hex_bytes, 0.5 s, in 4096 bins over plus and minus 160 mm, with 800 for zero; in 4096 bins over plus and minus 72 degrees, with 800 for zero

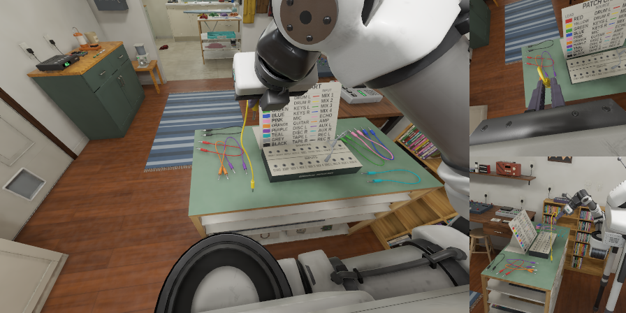R 46 166 302, -8 75 65, 99 -1 13, 13. Base. Camera 1356, 0 75 66, 100 0 0

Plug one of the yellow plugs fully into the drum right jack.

800800800800800800FFF80FB86800
